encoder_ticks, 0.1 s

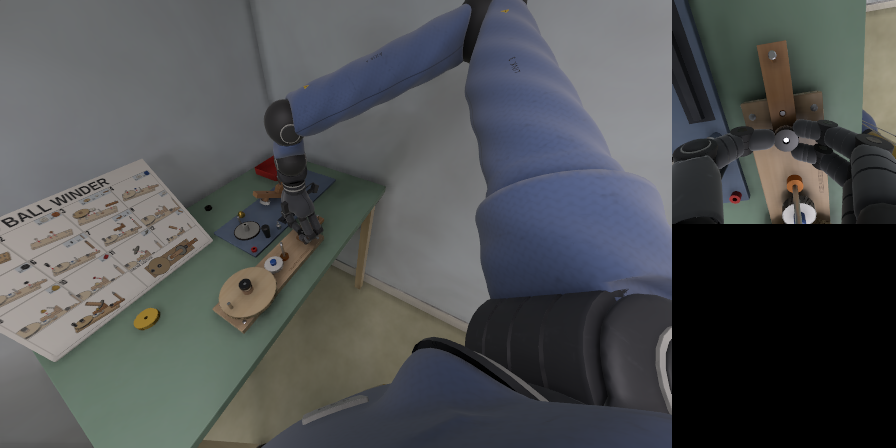R joints 116 37 -120 124 -68 10 -26, 624 -167 37, -1 1 -100, -94 -34 0, 19, tips 0 -22 158, 15 20 160, -15 20 160. Torso joints 588. Base. Camera 129 -42 577, 63 -32 -70, -45 -89 0
3366,2470,687,3462,1280,2158,1751,19,0,-22,158,15,20,160,-15,20,160,588,0,0,2048

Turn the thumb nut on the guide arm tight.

3355,2477,701,3462,1269,2153,2021,4,0,-15,155,15,13,157,-15,14,157,588,0,0,2048
